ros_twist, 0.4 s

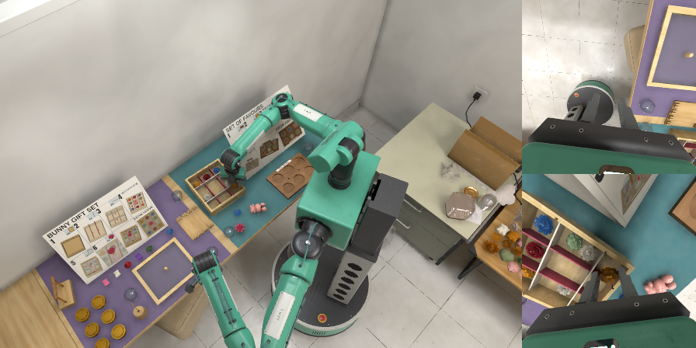R 526 -32 74, 0 0 -100, -94 -34 0, 36. L 356 440 178, -1 0 -100, 90 -44 -1, 35. Base. Camera -29 740 1630, 25 -48 -84, -90 -44 -2

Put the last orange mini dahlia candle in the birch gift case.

right_twist: {linear: {x: -0.002, y: 0.004, z: -0.056}, angular: {x: 0.00, y: 0.00, z: 0.00}}
right_gripper: {position: 0.000}
left_twist: {linear: {x: 0.000, y: 0.000, z: 0.000}, angular: {x: 0.00, y: 0.00, z: 0.00}}
left_gripper: {position: 0.035}
cmd_vel: {linear: {x: 0.000, y: 0.000}, angular: {z: 0.000}}
